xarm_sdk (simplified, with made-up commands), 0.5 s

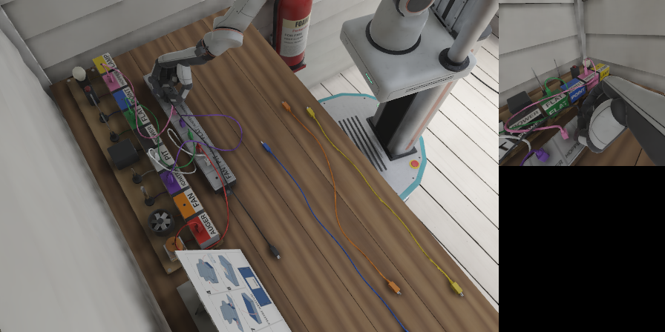R 793 -62 44, 47 44 -77, 67 -74 -2, 1, tips 23 50 154, 26 79 157, 9 65 88, -14 62 79, -32 60 71. Base. Camera 808 773 1119, -15 -44 -89, -94 34 0
arm.set_servo_cartesian([792.7, -62.0, 44.3, -178.7, -40.1, 41.2])
arm.set_gripper_position(5)
arm.move_thumb(22.7, 49.8, 154.1)
arm.move_index(25.8, 79.1, 157.2)
arm.move_middle(9.3, 64.7, 88.1)
arm.move_ring(-14.4, 61.8, 78.9)
arm.move_little(-31.9, 59.8, 71.3)
base.move(0.0, 0.0, 0.0)

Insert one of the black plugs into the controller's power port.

arm.set_servo_cartesian([792.5, -62.1, 39.4, -178.6, -40.0, 41.1])
arm.set_gripper_position(0)
arm.move_thumb(27.0, 71.7, 143.1)
arm.move_index(30.9, 58.0, 144.1)
arm.move_middle(9.3, 63.6, 89.1)
arm.move_ring(-14.6, 62.0, 78.9)
arm.move_little(-30.9, 59.7, 72.3)
base.move(-0.1, 0.1, 0.0)
